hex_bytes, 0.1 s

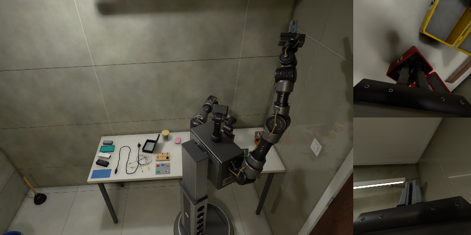R 574 331 1167, 26 -63 73, 94 0 -34, 5. L 417 1493 1506, 8 98 15, -17 -14 98, 16. Base. Camera 2318, -2 61 79, 100 4 0

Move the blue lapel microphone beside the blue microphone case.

800800800800800800FFF7FB8127B08157F7921DA8800800800
